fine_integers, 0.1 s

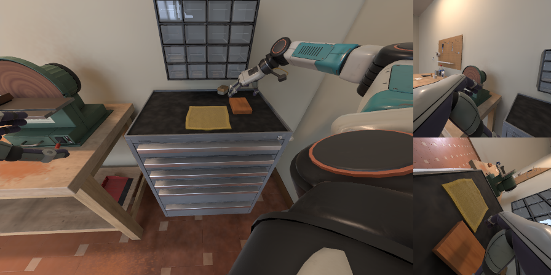R 408 -649 79, 25 -24 -94, 69 72 0, 93, tips 7 -12 120, 22 112 116, 4 113 121, -9 31 78, -18 32 70. L 466 7 198, 39 -70 -59, -91 -19 -37, 93, tips 15 10 122, 21 -103 119, 4 -105 123, -13 -106 119, -28 -101 98. Camera 104 -62 362, 51 -55 -66, -73 -68 0
40778,-64935,7892,10505,26051,-1855,9310,733,-1193,12045,2194,11180,11552,442,11302,12073,-855,3131,7801,-1834,3217,7012,46585,724,19763,18614,-18070,12520,9310,1497,968,12203,2126,-10339,11906,400,-10490,12291,-1257,-10562,11937,-2837,-10150,9843

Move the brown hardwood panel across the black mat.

40952,-64958,7241,10508,26052,-1857,9272,712,-1231,12052,2186,11212,11582,448,11276,12128,-855,3118,7768,-1795,3225,7081,46593,722,19763,18612,-18071,12520,9310,1497,968,12203,2126,-10339,11906,400,-10490,12291,-1257,-10562,11937,-2837,-10149,9843
